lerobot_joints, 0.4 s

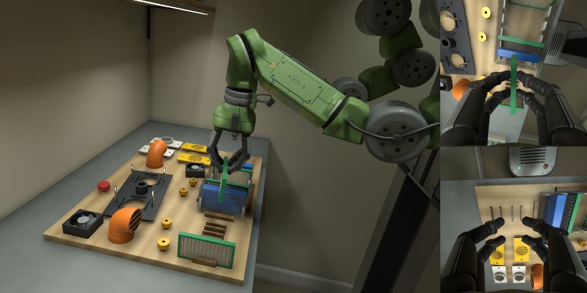R joints 0 -41 84 68 123 144 34, 410 -197 138, 0 0 -100, 3 100 0, 29, tips 18 -22 146, 18 23 147, -18 23 147, -18 -23 146. L joints -14 -41 89 67 57 -145 79, 417 117 172, 6 0 -100, -99 -12 -6, 5, tips 18 10 146, 18 -10 147, -18 -10 147, -18 10 146. Torso joints 804. Base. Camera 352 730 473, 12 -91 -39, -98 -17 10
{"right_j1.pos": -0.1, "right_j2.pos": -40.8, "right_j3.pos": 84.0, "right_j4.pos": 67.6, "right_j5.pos": 122.9, "right_j6.pos": 144.3, "right_j7.pos": 34.5, "right_grip.pos": 23, "right_thumb_x.pos": 18.4, "right_thumb_y.pos": -22.4, "right_thumb_z.pos": 146.1, "right_index_x.pos": 18.4, "right_index_y.pos": 22.6, "right_index_z.pos": 146.8, "right_middle_x.pos": -18.4, "right_middle_y.pos": 22.7, "right_middle_z.pos": 146.7, "right_ring_x.pos": -18.4, "right_ring_y.pos": -23.1, "right_ring_z.pos": 146.2, "left_j1.pos": -14.2, "left_j2.pos": -41.2, "left_j3.pos": 89.4, "left_j4.pos": 66.6, "left_j5.pos": 56.9, "left_j6.pos": -145.3, "left_j7.pos": 78.9, "left_grip.pos": 4, "left_thumb_x.pos": 18.4, "left_thumb_y.pos": 10.2, "left_thumb_z.pos": 146.3, "left_index_x.pos": 18.4, "left_index_y.pos": -10.5, "left_index_z.pos": 146.6, "left_middle_x.pos": -18.4, "left_middle_y.pos": -10.4, "left_middle_z.pos": 146.5, "left_ring_x.pos": -18.4, "left_ring_y.pos": 10.4, "left_ring_z.pos": 146.1, "t1.pos": 803.9, "forward.pos": 0.0, "left.pos": 0.0, "turn_left.pos": 0.0}

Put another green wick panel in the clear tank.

{"right_j1.pos": -0.1, "right_j2.pos": -40.8, "right_j3.pos": 84.0, "right_j4.pos": 67.6, "right_j5.pos": 122.9, "right_j6.pos": 144.3, "right_j7.pos": 34.5, "right_grip.pos": 23, "right_thumb_x.pos": 18.4, "right_thumb_y.pos": -22.5, "right_thumb_z.pos": 146.1, "right_index_x.pos": 18.4, "right_index_y.pos": 22.5, "right_index_z.pos": 146.9, "right_middle_x.pos": -18.4, "right_middle_y.pos": 22.4, "right_middle_z.pos": 146.8, "right_ring_x.pos": -18.4, "right_ring_y.pos": -22.4, "right_ring_z.pos": 146.1, "left_j1.pos": -24.0, "left_j2.pos": -36.0, "left_j3.pos": 83.8, "left_j4.pos": 69.3, "left_j5.pos": 59.0, "left_j6.pos": -148.8, "left_j7.pos": 50.1, "left_grip.pos": 0, "left_thumb_x.pos": 18.4, "left_thumb_y.pos": -0.9, "left_thumb_z.pos": 141.0, "left_index_x.pos": 18.4, "left_index_y.pos": 5.0, "left_index_z.pos": 139.7, "left_middle_x.pos": -18.4, "left_middle_y.pos": 5.2, "left_middle_z.pos": 139.4, "left_ring_x.pos": -18.4, "left_ring_y.pos": -4.8, "left_ring_z.pos": 138.8, "t1.pos": 803.9, "forward.pos": 0.1, "left.pos": 0.0, "turn_left.pos": 0.0}
